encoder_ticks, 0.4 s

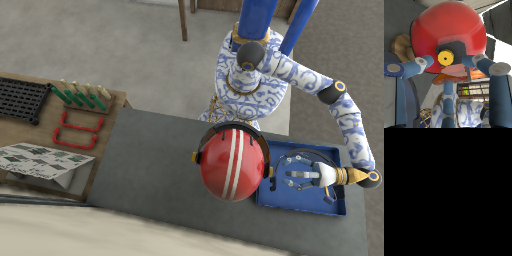R joints -82 98 -91 68 16 98 139, 473 191 218, 10 -99 -13, -71 -17 69, 54, tips 0 -36 146, 30 17 146, -29 18 146. Torso joints 512. Base. Camera 665 -84 1012, -35 -11 -93, -20 98 -4
1112,3163,1007,2825,2229,3158,3625,54,0,-36,146,30,17,146,-29,18,146,512,0,0,2048

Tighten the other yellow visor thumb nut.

925,3027,934,3038,2314,3005,3602,88,0,-53,147,45,26,147,-45,26,147,514,0,0,2048
